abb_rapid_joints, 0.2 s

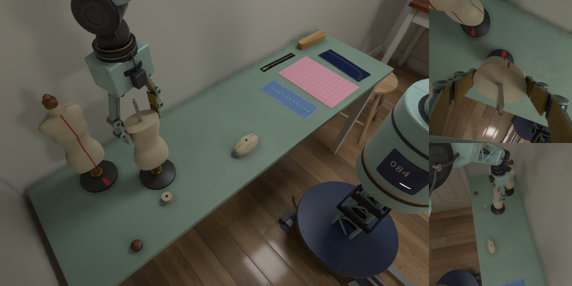R joints 41 46 90 0 44 -146, 672 -567 277, -1 0 -100, -97 -25 1, 109. Torso joints 221. Camera 838 -38 858, -39 -47 -80, -77 64 0
MoveAbsJ [41.4,46.3,90.1,-0.4,43.7,-145.7], vmax, fine, tool0;
g_MoveTo 109.3;
Set_torso [220.9];

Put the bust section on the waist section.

g_MoveTo 118.4;
